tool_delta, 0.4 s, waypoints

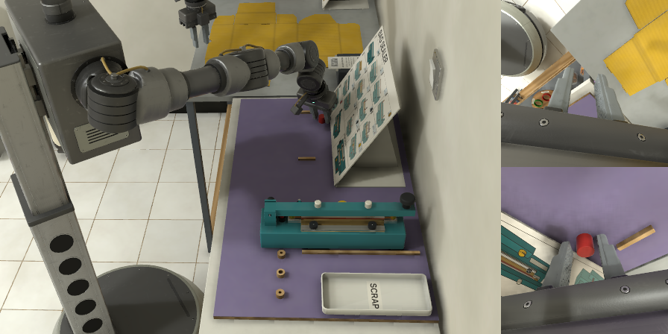R 157 1140 1549, 18 94 29, -83 -1 55, 33. L -216 988 1783, 0 100 0, 82 0 57, 28. Base. Camera 1973, -4 65 76, 100 6 0

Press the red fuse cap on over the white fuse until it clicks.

R499500502500500500500 L500500500500499499500 B500500500
